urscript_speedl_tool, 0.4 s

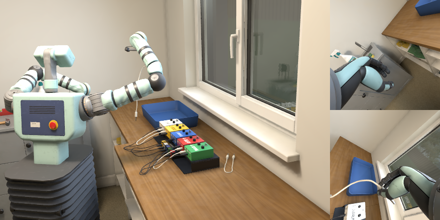R -115 334 2039, 7 98 18, 37 -19 91, 6, tips 12 28 105, 20 46 106, 4 48 106. L -528 650 2200, 0 100 0, 21 0 -98, 20, tips 13 -23 104, 20 -56 106, 6 -56 105. Base. Camera 804, -2 29 96, 100 5 0

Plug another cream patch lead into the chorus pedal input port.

speedl(in_tool([0.239, 0.013, -0.009, -0.03, 0.04, -0.19]), a=5) # right
rq_move(255) # right
set_thumb([0.000, 0.000, 0.000]) # right
set_index([0.000, 0.000, 0.000]) # right
set_middle([0.000, 0.000, 0.000]) # right
speedl(in_tool([0.000, 0.000, 0.000, 0.00, 0.00, 0.00]), a=5) # left
rq_move(191) # left
set_thumb([0.000, 0.000, 0.000]) # left
set_index([0.000, 0.000, 0.000]) # left
set_middle([0.000, 0.000, 0.000]) # left
set_base([0.000, 0.000, 0.000])
